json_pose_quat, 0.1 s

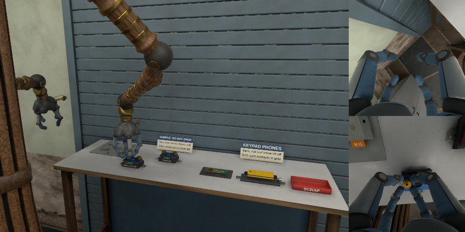R 500 4 53, 0 0 -100, -47 -88 0, 31, tips 0 -26 179, 26 0 179, 0 25 179, -26 0 179. L 348 533 169, 30 34 -89, 43 -88 -19, 80, tips 0 50 179, 50 0 179, 0 -49 179, -50 0 178. Base. Camera -328 -1056 571, 73 65 -23, 66 -75 0
{"right": {"position": [0.500, 0.004, 0.053], "rotation": [0.002, -0.970, 0.243, 0.000], "gripper": 0.031, "thumb": [0.000, -0.026, 0.179], "index": [0.026, 0.000, 0.179], "middle": [0.000, 0.025, 0.179], "ring": [-0.026, 0.000, 0.179]}, "left": {"position": [0.348, 0.533, 0.169], "rotation": [0.137, -0.952, -0.199, -0.187], "gripper": 0.080, "thumb": [0.000, 0.050, 0.179], "index": [0.050, 0.000, 0.179], "middle": [0.000, -0.049, 0.179], "ring": [-0.050, 0.000, 0.178]}, "base": [0.000, 0.000, 0.000]}

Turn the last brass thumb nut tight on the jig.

{"right": {"rotation": [0.002, -0.966, 0.260, 0.001], "gripper": 0.022, "thumb": [0.000, -0.021, 0.179], "index": [0.022, 0.000, 0.179], "middle": [0.000, 0.020, 0.179], "ring": [-0.020, 0.000, 0.179]}, "left": {"index": [0.051, 0.000, 0.179], "middle": [0.000, -0.050, 0.179], "ring": [-0.049, 0.000, 0.179]}}
